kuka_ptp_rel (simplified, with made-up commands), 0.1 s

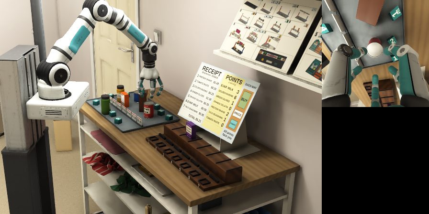R joints -50 38 93 0 49 84, 435 443 149, 0 -1 -100, 83 -56 0, 72, tips 0 -44 146, 42 -14 146, 25 36 146, -26 35 146, -42 -14 146. Torso joints 779. Base. Camera 746 -1948 1003, -10 93 -36, 99 10 0

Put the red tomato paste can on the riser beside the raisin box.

PTP_REL {A1 -0.44, A2 1.02, A3 -0.13, A4 -0.03, A5 -1.03, A6 -0.63}
GRIP(71.3)
